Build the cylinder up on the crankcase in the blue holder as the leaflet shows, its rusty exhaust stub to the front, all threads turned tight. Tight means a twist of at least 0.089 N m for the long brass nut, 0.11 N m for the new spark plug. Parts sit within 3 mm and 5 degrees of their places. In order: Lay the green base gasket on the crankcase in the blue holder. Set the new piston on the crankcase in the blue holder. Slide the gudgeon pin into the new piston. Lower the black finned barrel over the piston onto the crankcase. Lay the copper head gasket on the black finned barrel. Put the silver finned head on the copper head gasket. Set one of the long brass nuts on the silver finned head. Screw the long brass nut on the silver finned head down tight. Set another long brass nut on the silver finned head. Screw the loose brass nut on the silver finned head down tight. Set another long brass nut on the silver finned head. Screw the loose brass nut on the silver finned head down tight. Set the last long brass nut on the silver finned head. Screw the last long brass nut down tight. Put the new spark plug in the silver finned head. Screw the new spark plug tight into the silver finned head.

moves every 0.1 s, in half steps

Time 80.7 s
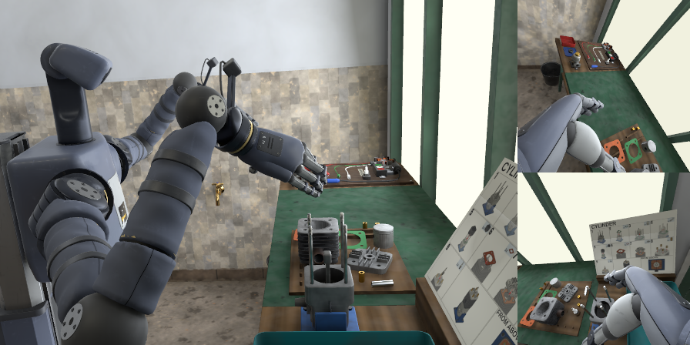C515 R508556447508567574597511479096t515488623i521606624m504606625r487607622l472604602e450580368 L486557605573554458471468410096t515512623i521394624m504394625r487393622l472396602e391576633

hold
R500496500 L500496500
R500488500e500488500 L500488500e500488500
R500478500e498476499 L500478500e498476499
R498466499e496464498 L500466500e498466499
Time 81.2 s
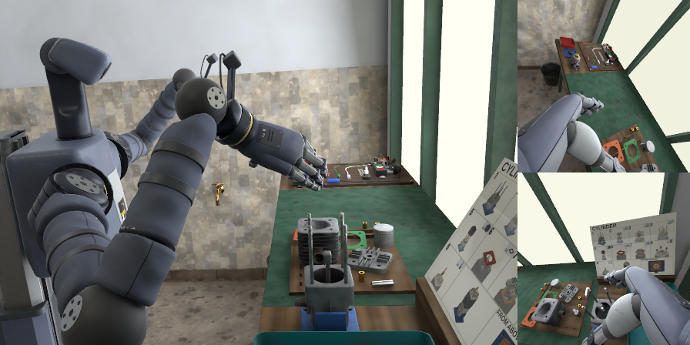C515 R508553447508567574597511479096t515488623i521606624m504606625r487607622l472604602e451577368 L486554605573554458471468410096t515512623i521394624m504394625r487393622l472396602e391573633

R498458499e498456499 L498456499e500458500
R500450500e505454502 L500448500e504452500
R500444500e511452505 L500444500e506450501
R502450501e507456503 L501452498e504454500
R500456500e502458501 L500458500e500458500
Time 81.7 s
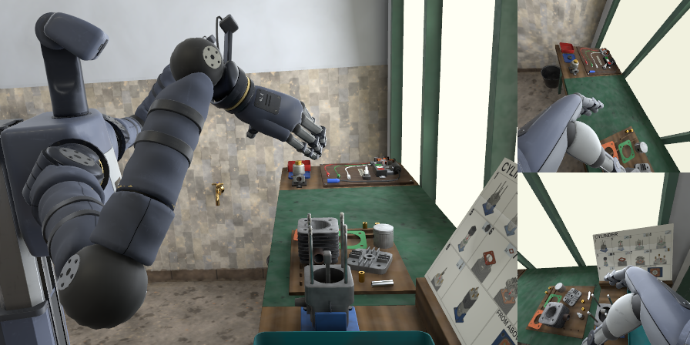C515 R508539447508567574597511479096t515488623i521606624m504606625r487607622l472604602e452565368 L486540605573554458471468410096t515512623i521394624m504394625r487393622l472396602e392561633

R500458500e500458500 L500458500e500458500
R498458499e500458500 L500456500e500458500
R500460500e498460499 L500460500e498460499
R500458500e500456500 L500458500e500458500
R500462500e498460499 L500462500e498462499
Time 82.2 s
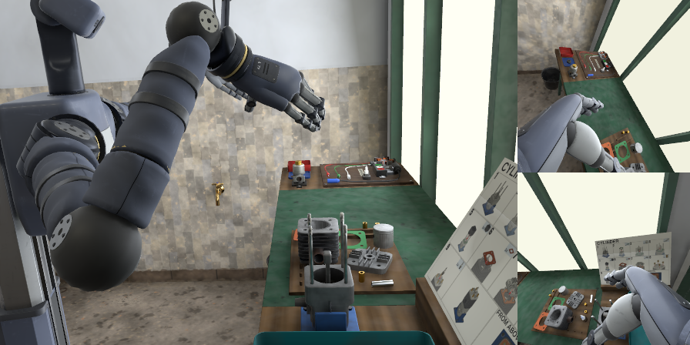C515 R508527447508567574597511479096t515488623i521606624m504606625r487607622l472604602e452553368 L486528605573554458471468410096t515512623i521394624m504394625r487393622l472396602e392549633

R500460500e498460499 L500460500e500460500
R500458500e498458499 L501460498e498458499
R500454500e500456500 L500454500e500454500
R500454500e500454500 L500454500e500454500
R500454500e500454500 L500454500e500454500
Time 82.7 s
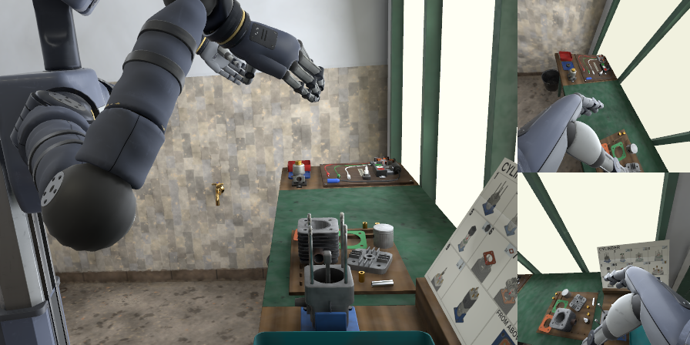C515 R508516447508567574597511479096t515488623i521606624m504606625r487607622l472604602e452541368 L486516605573554458471468410096t515512623i521394624m504394625r487393622l472396602e392537633

R500456500e498456499 L500456500e498456499
R500462500e493458497 L498462499e496458500
R500474500e489464495 L498472499e492466499
R498484499e493478497 L500484500e496480500
hold
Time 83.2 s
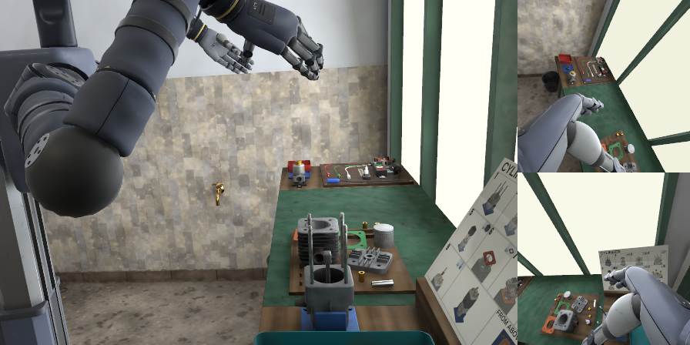C515 R508508447508567574597511479096t515488623i521606624m504606625r487607622l472604602e450531368 L486509605572555458471468410096t515512623i521394624m504394625r487393622l472396602e391528633

hold
hold
hold
hold
B500500501
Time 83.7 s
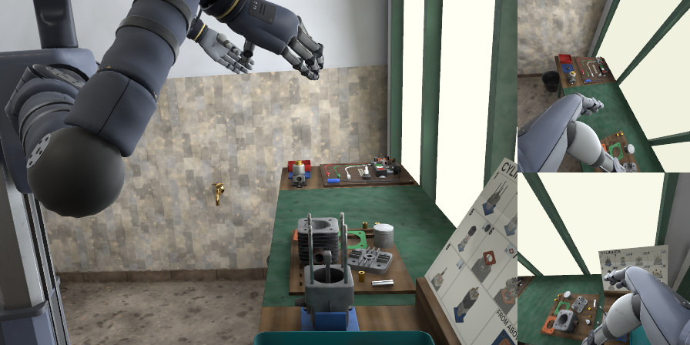C515 R508508447508567574597511479096t515488623i521606624m504606625r487607622l472604602e450531368 L486509605572554458471468410096t515512623i521394624m504394625r487393622l472396602e391528633

R500500500 B500500506
B500500514
B500500523
L498500504 B500500531
R498498504 B500500539
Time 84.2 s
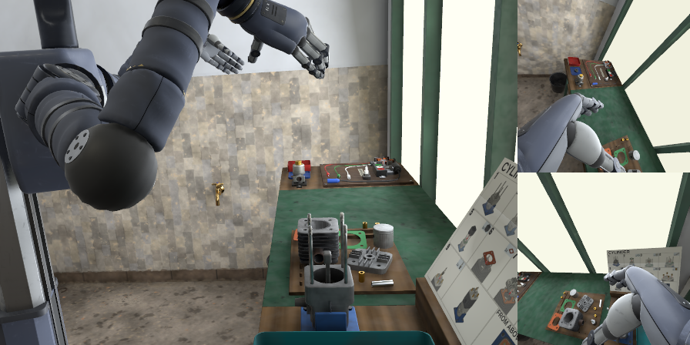C515 R511508456502567575598511487096t515488623i521606624m504606625r487607622l472604602e458532372 L477509612576555464478468408096t515512623i521394624m504394625r487393622l472396602e382528633

R498498504 B500500546
L497500501 B500500552
B500500558
R499500502 B500500564
R499500502 B500500569
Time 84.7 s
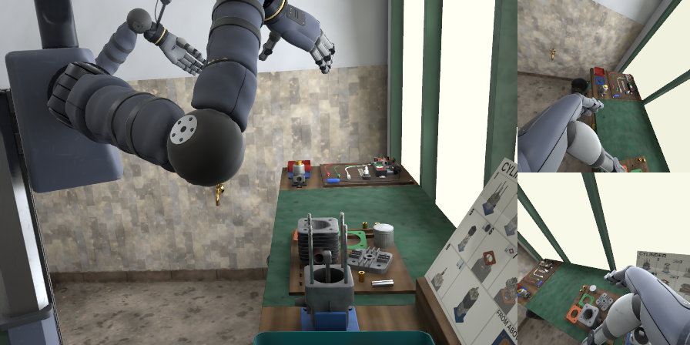C515 R516508485486567573599511508096t515488623i521606624m504606625r487607622l472604602e481532390 L449509629582554481499468405096t515512623i521394624m504394625r487393622l472396602e353528630

L497500501 B500500573
B500500576
B500500579
L498498499 B500500581
B500500583
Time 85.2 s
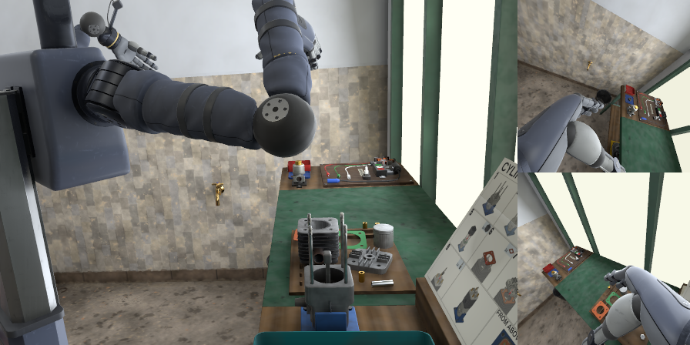C515 R512508524465567566592511537096t515488623i521606624m504606625r487607622l472604602e507532422 L406509642584554506527468409096t515512623i521394624m504394625r487393622l472396602e315528614

B500500583
B500500582
B500500581
B500500579
B500500576
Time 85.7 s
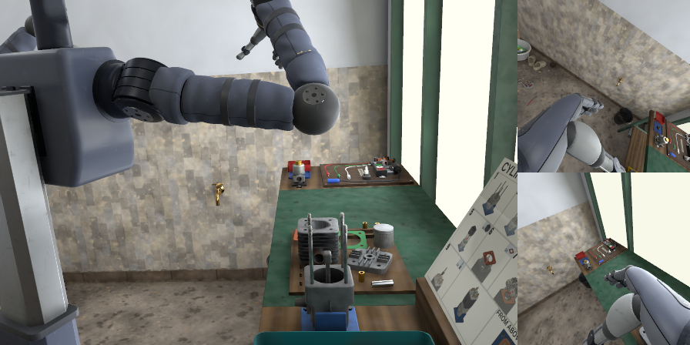C515 R497508561447567552577511563096t515488623i521606624m504606625r487607622l472604602e523532463 L359509641578554531553468421096t515512623i521394624m504394625r487393622l472396602e281528587

B500500571
B500500567
B500500561
B500500556
L503500499 B500500549
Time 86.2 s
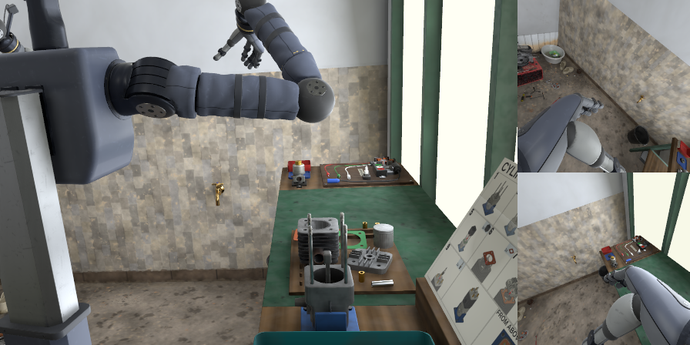C515 R477508585436567538559511580096t515488623i521606624m504606625r487607622l472604602e526532497 L325509631569554548570468436096t515512623i521394624m504394625r487393622l472396602e261528559

B500500542
B500500534
R503500499 L502500501 B500500527
B500500519
R503500499 B500500511
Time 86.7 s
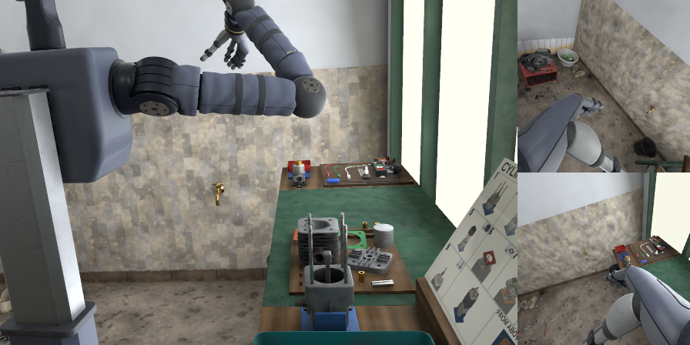C515 R467508594432567531551511586096t515488623i521606624m504606625r487607622l472604602e524532514 L310509624563554555576468444096t515512623i521394624m504394625r487393622l472396602e254528543

R503500497 L504498502 B502500504
B508500500
L502500501 B518500499
B529500499
B539500500
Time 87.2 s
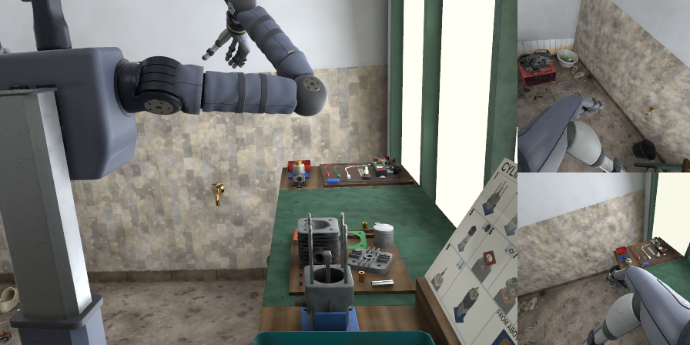C515 R468508602432567531550511586096t515488623i521606624m504606625r487607622l472604602e525531522 L312508632563554556577469444096t515512623i521394624m504394625r487393622l472396602e254527550

B547500500
B554500500
B560500500
B564500500
B566500500
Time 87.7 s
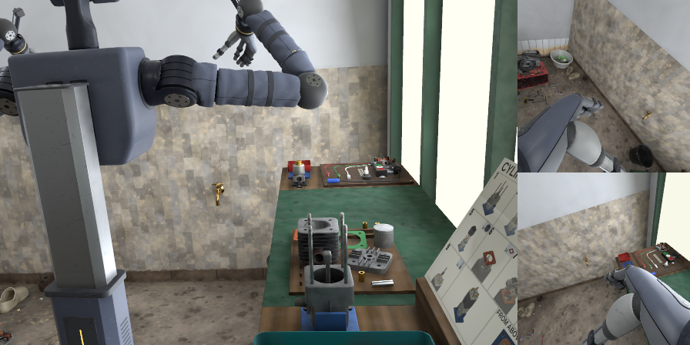C515 R473508635432567531550511586096t515488623i521606624m504606625r487607622l472604602e529531552 L316509664563554556577468444096t515512623i521394624m504394625r487393622l472396602e259527580

B567500500
B566500500
B562500500
B557500500
B551500500
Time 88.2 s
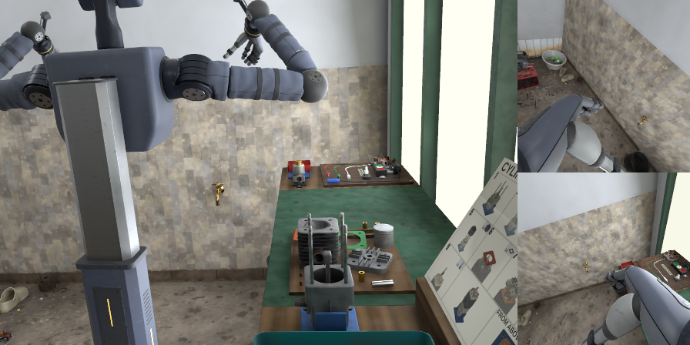C515 R478508669432567531550512586096t515488623i521606624m504606625r487607622l472604602e534531586 L321509699563555555577468444096t515512623i521394624m504394625r487393622l472396602e264527614

B543500500
B533500500
B524500500
B513500500
B504500498
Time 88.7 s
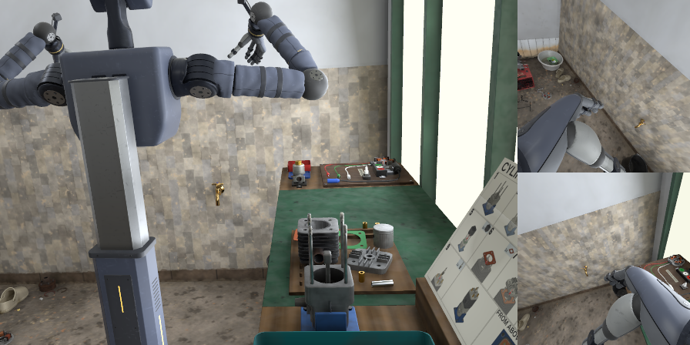C515 R480509683432567531550512586096t515488623i521606624m504606625r487607622l472604602e537531602 L323509713563555555577468444096t515512623i521394624m504394625r487393622l472396602e266527630

B500500492
B499500482
B500500470
L504502506 B500500460
R505502504 L506502507 B500500452
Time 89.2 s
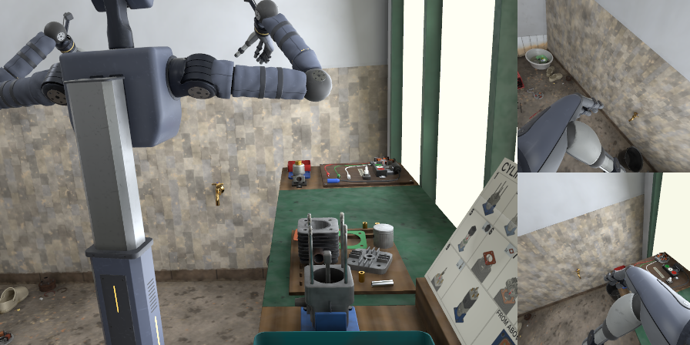C515 R489508673436567538559511580096t515488623i521606624m504606625r487607622l472604602e538531591 L336509719568554549571468437096t515512623i521394624m504394625r487393622l472396602e271527641

B500500445
R501498494 B500500437
R501498494 L500498496 B500500431
B500500426
B500500423
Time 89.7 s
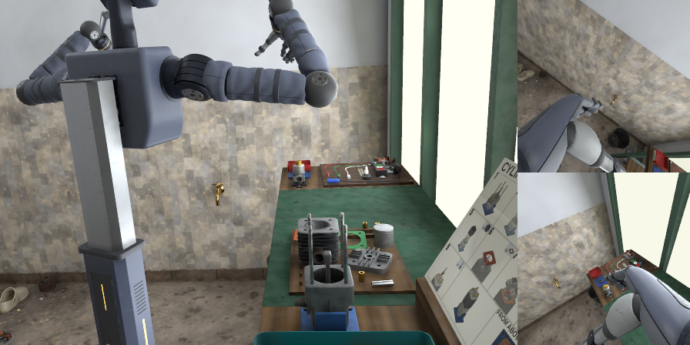C515 R510508647447567553577511563096t515488623i521606624m504606625r487607622l472604602e536531556 L374509729578554530552468421096t515512623i521394624m504394625r487393622l472396602e289528670

L504500502 B500500421
B500500420
R499500497 B500500421
B500500423
B500500426
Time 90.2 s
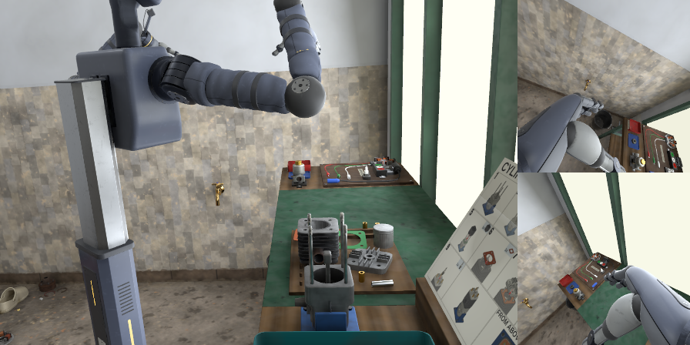C515 R525508610465567566592511537096t515488623i521606624m504606625r487607622l472604602e523531516 L419509730584555506527468409096t515512623i521394624m504394625r487393622l472396602e321528698

B500500431
B500500437
L497500501 B500500444
B500500452
R499498502 B500500461
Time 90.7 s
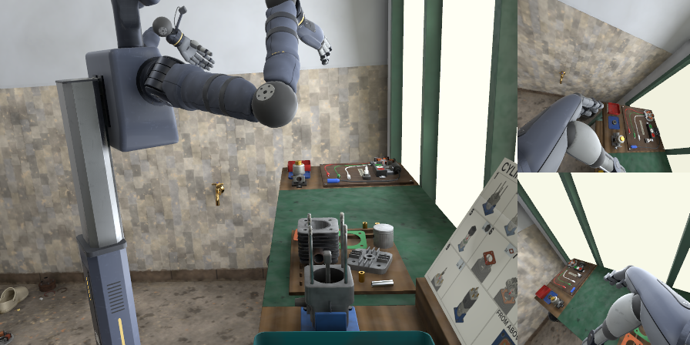C515 R529508582480567572598511516096t515488623i521606624m504606625r487607622l472604602e505531489 L451509721583555488507468405096t515512623i521394624m504394625r487393622l472396602e350527712

B500500470
R498500504 L497500501 B500500480
L497500503 B500500490
R498500504
hold
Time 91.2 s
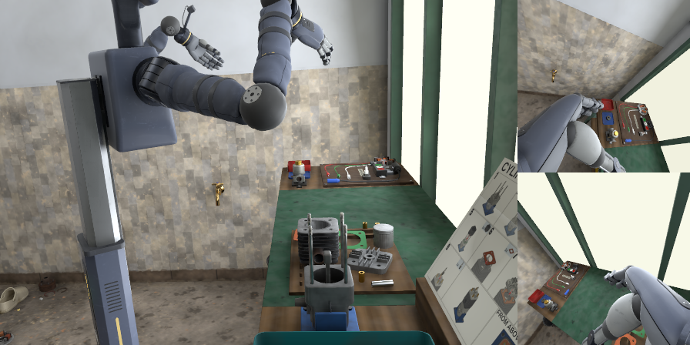C515 R528508576484567573599511511096t515488623i521606624m504606625r487607622l472604602e499531482 L458509719582554483502468405096t515512623i521394624m504394625r487393622l472396602e359527715

hold
hold
hold
hold
R498498504502500501500
R494496513507498503500
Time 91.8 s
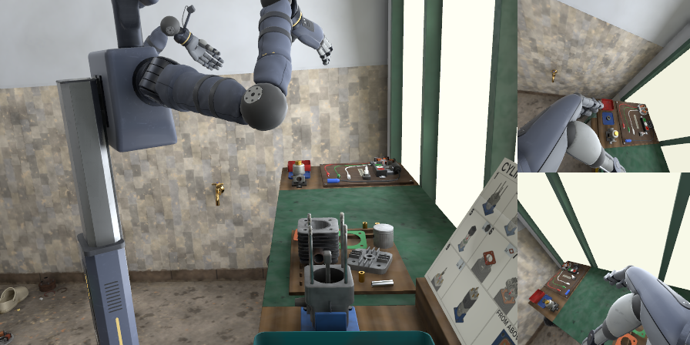C515 R528508577483566574599512512096t515488623i521606624m504606625r487607622l472604602e500532483 L458509719582554483502468405096t515512623i521394624m504394625r487393622l472396602e358527715

R490494522514496508500
R487490529521494512500e503508508
R483484538526492516500e507514510
R477480545532490521500e506516511
R473472549538490528500e509520515
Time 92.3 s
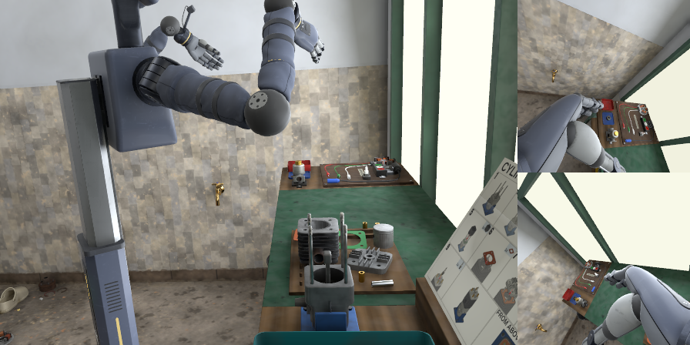C515 R523503587469543585595522523096t515488623i521606624m504606625r487607622l472604602e501535485 L458509719582554483502468405096t515512623i521394624m504394625r487393622l472396602e358527715

R471464550542488532500e511528520
R467458549548486539500e508532521
R467450544553484548500e505534522
R470440537554482555500e509536528
R477434527557482563500e506540529
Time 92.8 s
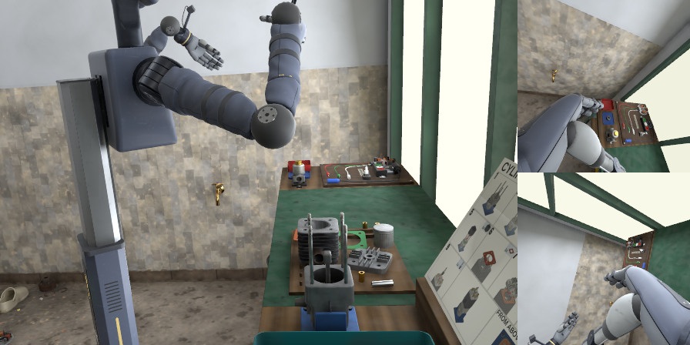C515 R514487599451483585574543551096t515488623i521606624m504606625r487607622l472604602e504543492 L458509719582554483502468405096t515512623i521394624m504394625r487393622l472396602e358527715

R484430515558480570500e504546530
R495428502560476576500e500548533
R511430490564472582500e498550534
R530438477563470588500
R550452463563468593500
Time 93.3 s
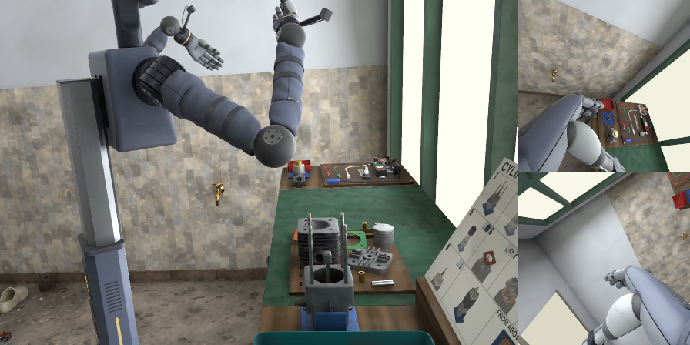C515 R518466595478412543521539590096t515488623i521606624m504606625r487607622l472604602e504556501 L458509719582554483502468405096t515512623i521394624m504394625r487393622l472396602e358527715

R569468455564466597500
R584490450565462598500
R596516449567462599500
R606544451569462600500
R608570457570464598500e471552540
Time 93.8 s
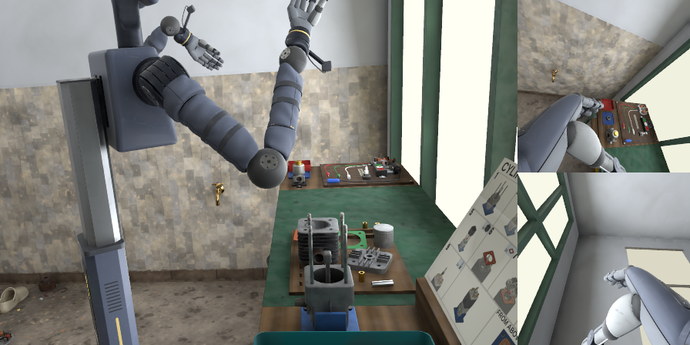C515 R546470580560420491477472593096t515488623i521606624m504606625r487607622l472604602e499571512 L458509719582554483502468405096t515512623i521394624m504394625r487393622l472396602e358527715

R602596463570466598500e468548536
R592618472571470594500e466548537
R579638481572474592500e465546539
R561652491570480591500e463542538
R542660499568484588500e460540535
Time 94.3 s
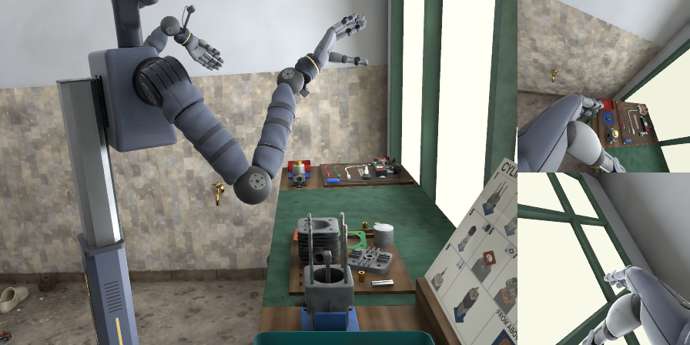C515 R569509574599506486512413548096t515488623i521606624m504606625r487607622l472604602e489584522 L458509719582554483502468405096t515512623i521394624m504394625r487393622l472396602e358527715

R524664506563490584500e458536534
R508666510558496581500e459532532
R497668512552502579500e460528530
R490676507543510579500e460526526
R486692496531514582500e457524522
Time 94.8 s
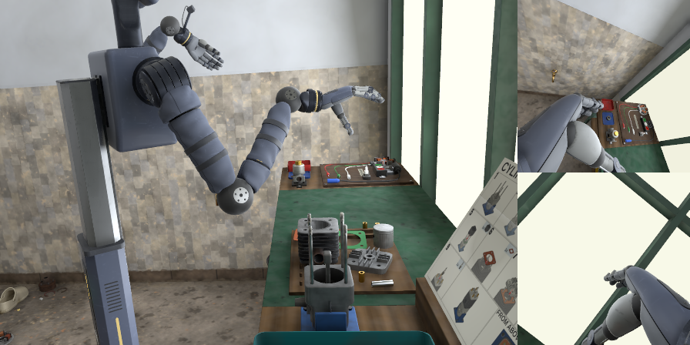C515 R569559577566575506574433505096t515488623i521606624m504606625r487607622l472604602e478593530 L458509719582554483502468405096t515512623i521394624m504394625r487393622l472396602e358527715

R481704483520516582500e458522516
R475692473510516575500e461518509
R470660469503514561500
R469628471500512548500
R469602477500508539500
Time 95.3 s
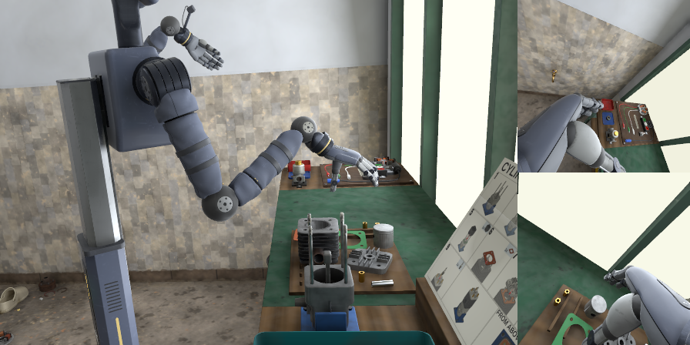C515 R559605570514599507599487490096t515488623i521606624m504606625r487607622l472604602e467597532 L458509719582554483502468405096t515512623i521394624m504394625r487393622l472396602e358527715

R473578481499506530500
R478554486499504522500
R486532492500502513500
R493514497
hold
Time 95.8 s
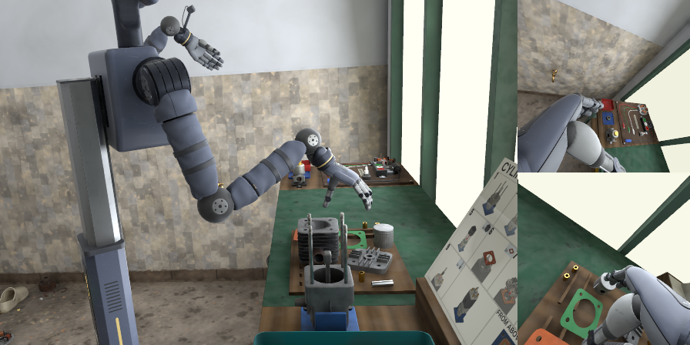C515 R554615568500600508599501488096t515488623i521606624m504606625r487607622l472604602e464598532 L458509719582554483502468405096t515512623i521394624m504394625r487393622l472396602e358527715

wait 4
R501498498
hold
hold
hold
Rm500497500
Ri498500500m500480498r500487501l500497502
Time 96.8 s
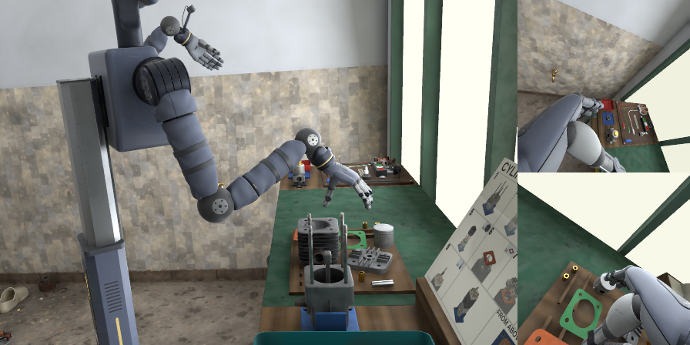C515 R555615568500600507599501488096t515488623i521606624m504604625r487606622l472604602e464598532 L458509719582554483502468405096t515512623i521394624m504394625r487393622l472396602e358527715

Ri496500500m500453483r500460494l502476507
Ri495500500m502445459r502440468l506444494
Rm503462455r503451451l507440465
Ri498500500m502486469r503477455l504464454
Rl501492468
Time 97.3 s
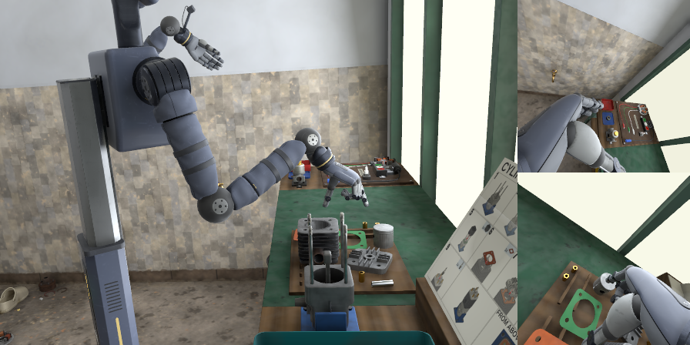C515 R555615568500600507599501488072t515488623i516605624m506544577r490540572l478538568e464598532 L458509719582554483502468405096t515512623i521394624m504394625r487393622l472396602e358527715

Rm500500496l500501486
Rr500500497
R504510502497500501500l501500497
R505522502495500502500
R507544503495500502500
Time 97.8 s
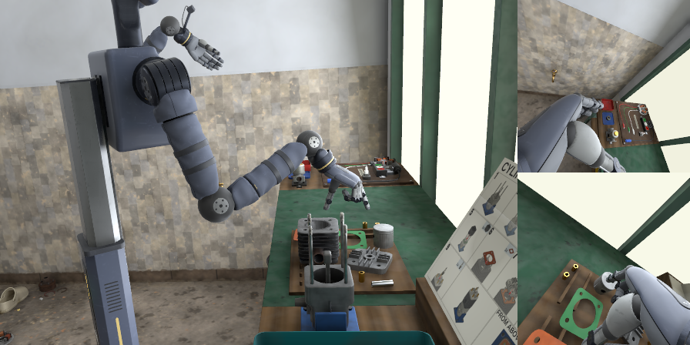C515 R555618568499600505599501488072t515488623i515606624m506544575r490540566l479539560e465598533 L458509719582554483502468405096t515512623i521394624m504394625r487393622l472396602e358527715

R509564504494500499500e497502492
R507570503494500499500e496500485
R504564500
R500548500
R500532500e499500488
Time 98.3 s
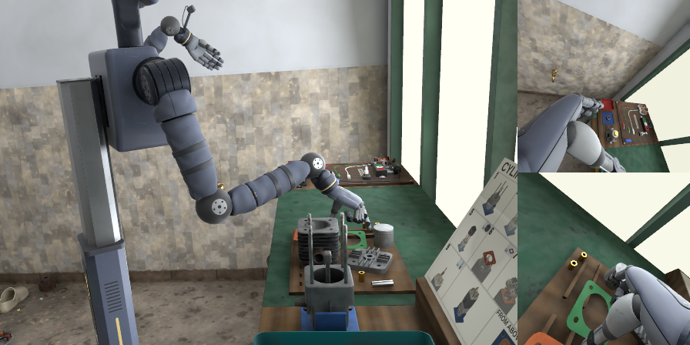C515 R557635568499600502599501488072t515488623i515606624m506544575r490540566l479539560e463598531 L458509719582554483502468405096t515512623i521394624m504394625r487393622l472396602e358527715

R500516500e504498486
hold
hold
R500514500
R500526500
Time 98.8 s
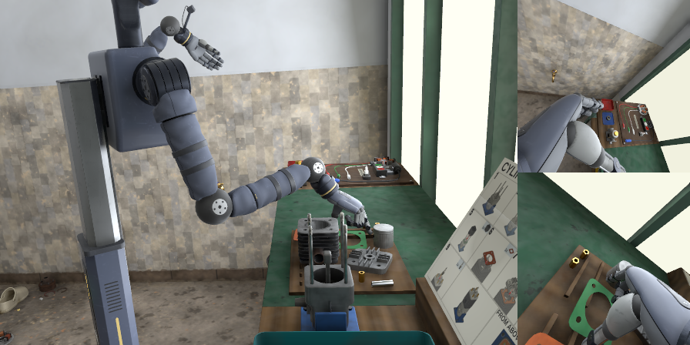C515 R557638568499600502599501488072t515488623i515606624m506544575r490540566l479539560e464598529 L458509719582554483502468405096t515512623i521394624m504394625r487393622l472396602e358527715

R500526500
R500520500
R500512500
hold
hold
Rt500504501i500496501
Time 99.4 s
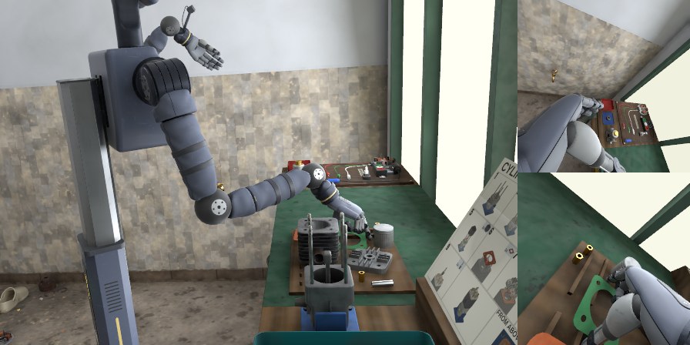C515 R557642568499600502599501488072t515488623i515605624m506544575r490540566l479539560e463599530 L458509719582554483502468405096t515512623i521394624m504394625r487393622l472396602e358527715

Rt500505501
Ri500495501
Rt500507501i500492501
Rt500506502i500493502m500500499r500500499
Rt500510502i500491502m500500497r500500498l500500498
Rt500515503i500487503r500500497
